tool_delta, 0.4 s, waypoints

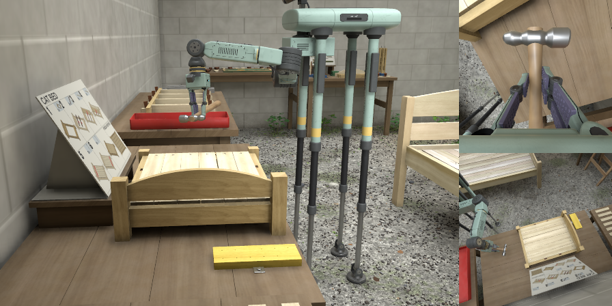R -121 298 1713, 3 98 -19, -94 9 32, 22. Base. Camera 489, 0 26 96, 100 1 0

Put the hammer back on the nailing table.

R478519512501492449478 B500500500
